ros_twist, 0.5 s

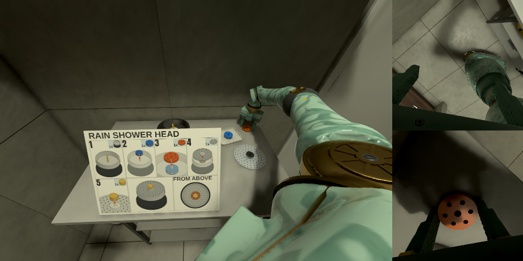R 404 -691 14, 0 1 -100, -98 -20 0, 55. L 343 387 351, 0 0 -100, 0 -100 0, 110. Base. Head -41 42. Camera 134 -54 545, 56 -49 -67, -66 -75 0

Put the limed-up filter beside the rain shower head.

right_twist: {linear: {x: 0.000, y: 0.000, z: 0.006}, angular: {x: 0.01, y: 0.00, z: 0.00}}
right_gripper: {position: 0.076}
left_twist: {linear: {x: 0.000, y: 0.000, z: 0.000}, angular: {x: 0.00, y: 0.00, z: 0.00}}
left_gripper: {position: 0.110}
cmd_vel: {linear: {x: 0.000, y: 0.000}, angular: {z: 0.000}}
head: {pan: 0.00, tilt: 0.00}
